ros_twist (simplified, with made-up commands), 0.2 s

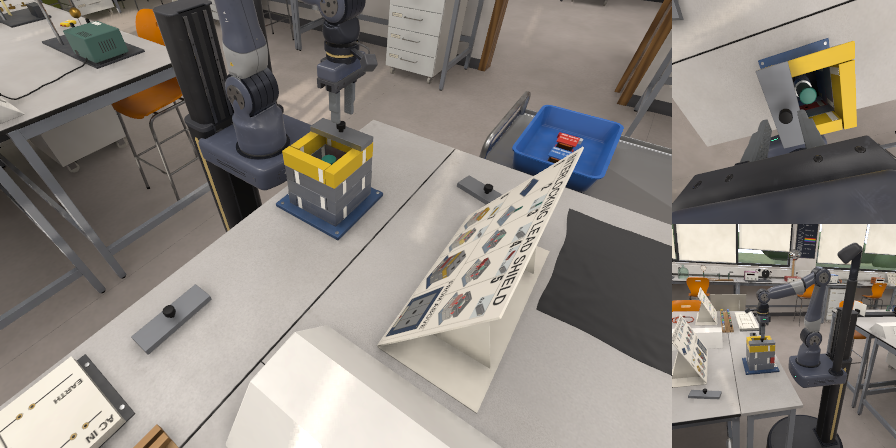R 368 -4 234, 0 -1 -100, 2 -100 1, 40. Base. Camera 820 -595 644, -44 54 -72, 79 61 -3

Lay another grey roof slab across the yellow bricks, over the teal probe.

twist: {linear: {x: 0.120, y: 0.079, z: 0.050}, angular: {x: 0.00, y: -0.01, z: 0.55}}
gripper: {position: 0.040}
cmd_vel: {linear: {x: 0.000, y: 0.000}, angular: {z: 0.00}}
